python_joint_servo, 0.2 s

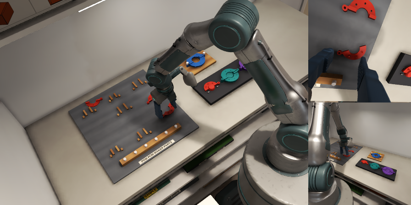R joints -23 32 111 -14 43 -143, 494 155 52, -1 -19 -98, -4 -98 19, 62. Torso joints 145. Base. Camera -143 602 1074, 54 -30 -78, -60 -79 -11
arm.servo_j([-0.409, 0.563, 1.936, -0.250, 0.744, -2.502])
arm.gripper.move(0.062)
torso.move(0.145)
base.move(0.000, 0.000, 0.000)

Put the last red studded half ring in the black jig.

arm.servo_j([-0.408, 0.572, 1.941, -0.254, 0.732, -2.497])
